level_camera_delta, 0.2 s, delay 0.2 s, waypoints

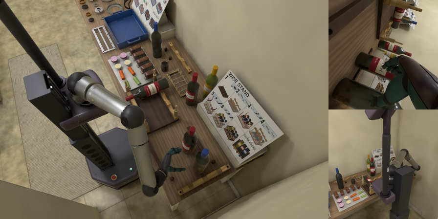R 66 1126 316, 89 40 23, -25 1 97, 81, tips 15 -1 125, 21 95 126, 4 95 125, -12 96 122, -27 96 107. Base. Camera 1255, -2 87 49, 100 2 0

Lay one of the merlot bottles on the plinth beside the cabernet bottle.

R542506475504501493501t500500500i500500500m500500500r500500500l500500500 B500500500
